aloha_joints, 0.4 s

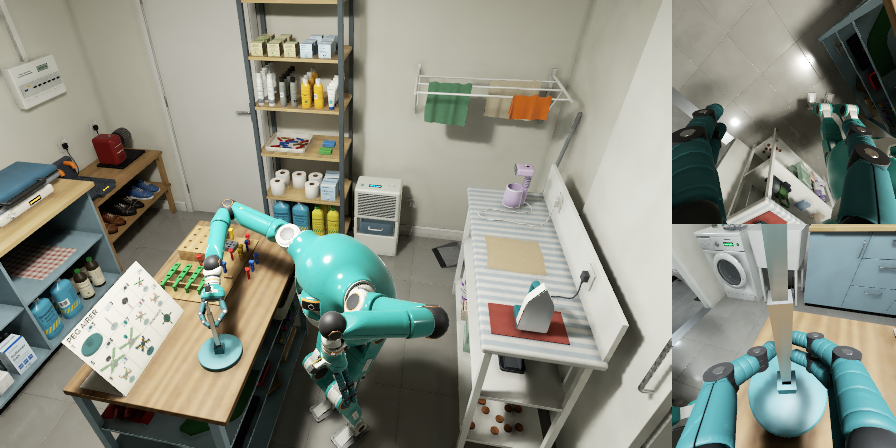R joints 87 93 -71 128 -75 17 -104, 487 -121 992, 42 76 -49, 87 -48 -1, 10, tips 0 -14 144, 12 13 146, -12 13 146. L joints 69 126 -24 112 -52 102 -66, 321 420 1130, 0 0 -100, 0 -100 0, 126, tips 0 75 145, 12 -74 147, -12 -74 147. Torso joints 422. Base. Camera 732 1025 2201, -47 -66 -58, -81 59 -2
[1.203, 2.204, -0.423, 1.952, -0.913, 1.783, -1.151, 1.00, 0.000, 0.075, 0.145, 0.012, -0.074, 0.147, -0.012, -0.074, 0.147, 1.523, 1.617, -1.237, 2.237, -1.303, 0.303, -1.815, 0.08, 0.000, -0.014, 0.144, 0.012, 0.013, 0.146, -0.012, 0.013, 0.146, 0.422, 0.000, 0.000, 0.000]

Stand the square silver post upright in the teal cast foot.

[1.203, 2.204, -0.423, 1.952, -0.913, 1.783, -1.150, 1.00, 0.000, 0.075, 0.145, 0.012, -0.074, 0.147, -0.012, -0.074, 0.147, 1.545, 1.630, -1.291, 2.275, -1.532, 0.257, -1.597, 0.00, 0.000, 0.003, 0.136, 0.012, -0.001, 0.140, -0.012, 0.000, 0.140, 0.422, 0.000, 0.000, 0.000]
